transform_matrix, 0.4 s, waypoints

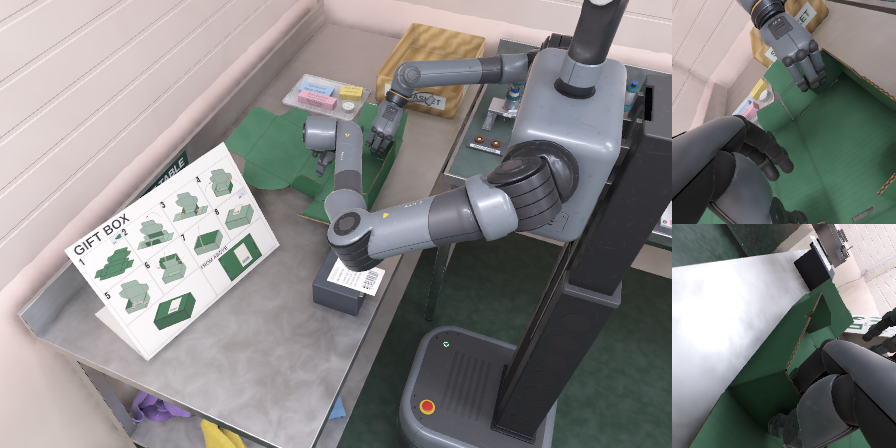R 481 -300 41, 30 0 -95, -3 100 -1, 0, tips 17 38 123, 24 53 125, 6 53 123, -13 49 121. L 568 -94 115, 22 2 -98, -11 99 -1, 41, tips 17 -19 124, 26 -74 125, 6 -77 125, -15 -76 121. Base. Camera 126 924 1099, 25 -63 -74, -93 -37 0
right matrix: -0.952 -0.026 0.305 0.481 -0.026 1.000 0.003 -0.300 -0.305 -0.006 -0.952 0.041; gripper: 0.000; thumb: 0.017 0.038 0.123; index: 0.024 0.053 0.125; middle: 0.006 0.053 0.123; ring: -0.013 0.049 0.121
left matrix: -0.970 -0.106 0.219 0.568 -0.105 0.994 0.016 -0.094 -0.219 -0.008 -0.976 0.115; gripper: 0.041; thumb: 0.017 -0.019 0.124; index: 0.026 -0.074 0.125; middle: 0.006 -0.077 0.125; ring: -0.015 -0.076 0.121
base: 0.000 0.000 0.000

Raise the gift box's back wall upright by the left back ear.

right matrix: -0.953 -0.027 0.303 0.480 -0.027 1.000 0.004 -0.300 -0.303 -0.004 -0.953 0.037; thumb: 0.017 0.045 0.121; index: 0.024 0.047 0.123; middle: 0.006 0.052 0.124; ring: -0.013 0.047 0.120
left matrix: -0.947 -0.048 0.318 0.586 -0.043 0.999 0.021 -0.079 -0.318 0.006 -0.948 0.113; gripper: 0.030; thumb: 0.017 -0.029 0.122; index: 0.026 -0.068 0.124; middle: 0.006 -0.073 0.124; ring: -0.015 -0.074 0.121
